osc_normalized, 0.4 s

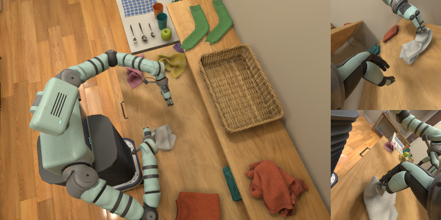R 357 -42 883, 1 9 -100, 17 98 9, 0, tips 15 29 105, 19 41 105, 5 38 105. L 513 99 934, 4 -17 -98, -22 96 -17, 27, tips 13 -21 104, 18 -60 105, 4 -60 105. Base. Camera 390 -426 2130, 8 37 -93, 96 -28 -4

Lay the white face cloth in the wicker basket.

[0.000, 0.000, 0.000, 0.000, 0.000, 0.000, 0.99, 0.000, 0.000, 0.000, 0.000, 0.000, 0.000, 0.000, 0.000, 0.000, -0.049, -0.248, -0.133, 0.063, 0.015, -0.075, 0.32, -0.002, 0.052, 0.013, 0.000, -0.024, 0.006, 0.000, -0.009, 0.006, 0.000, 0.000, 0.000]
